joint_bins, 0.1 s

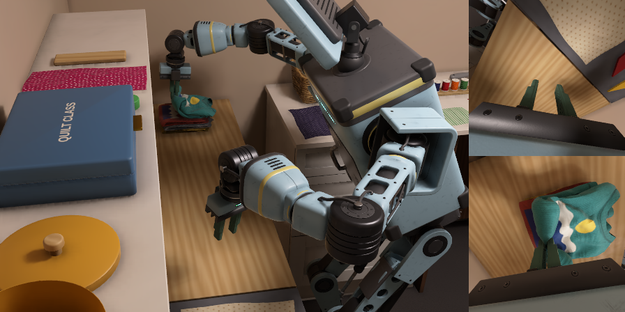R joints 124 67 -110 54 102 -78 -105, 526 -646 126, 9 1 -100, -100 -1 -9, 5. L joints 120 56 -93 120 89 -78 4, 460 222 161, 13 -14 -98, 86 50 5, 34. Torso joints 421. Base. Camera 601 1244 990, -13 -85 -52, -99 16 -1

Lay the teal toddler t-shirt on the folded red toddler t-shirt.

124 126 129 124 131 131 126 7 128 128 128 128 128 128 128 79 128 128 128 128
